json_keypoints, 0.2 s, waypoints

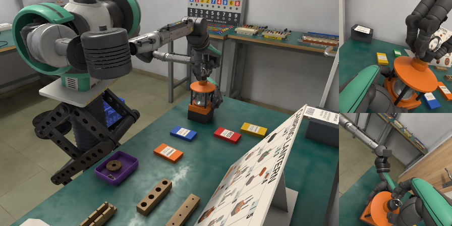R 441 81 184, 0 -1 -100, 29 96 -1, 32, tips 15 23 124, 24 70 125, 6 70 125, -10 40 66, -21 39 59. L 444 98 60, -17 -82 -55, -98 20 0, 70, tips 15 -5 125, 23 -90 127, 6 -91 125, -10 -43 56, -22 -42 51. Base. Camera 616 -802 561, -28 81 -52, 95 32 -1
{"right": {"points": [440.8, 82.3, 304.4, 433.4, 56.5, 184.6, 448.2, 106.4, 184.2], "thumb": [14.9, 23.2, 124.1], "index": [23.7, 70.1, 125.3], "middle": [6.4, 70.3, 125.2], "ring": [-9.9, 39.8, 66.1], "little": [-21.4, 39.2, 59.4]}, "left": {"points": [464.4, 195.8, 125.6, 399.9, 106.9, 59.5, 488.5, 88.4, 59.8], "thumb": [15.1, -5.0, 124.8], "index": [23.4, -90.3, 126.6], "middle": [6.3, -90.6, 124.5], "ring": [-9.9, -43.2, 55.7], "little": [-21.9, -42.1, 50.9]}, "base": [0.0, 0.0, 0.000]}

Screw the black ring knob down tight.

{"right": {"points": [442.1, 82.8, 303.1, 452.4, 63.4, 183.1, 431.1, 100.9, 183.0], "thumb": [14.9, 27.2, 124.1], "index": [23.7, 65.1, 125.3], "middle": [6.4, 65.3, 125.2], "ring": [-10.2, 39.8, 65.2], "little": [-20.9, 39.0, 58.9]}, "left": {"points": [464.9, 195.6, 125.2, 406.6, 105.5, 59.3, 481.5, 89.4, 59.6], "thumb": [16.1, -30.0, 122.8], "index": [22.9, -78.3, 127.4], "middle": [6.1, -78.5, 123.3], "ring": [-10.1, -42.6, 56.0], "little": [-21.3, -41.3, 51.6]}, "base": [-0.6, -0.4, 0.000]}
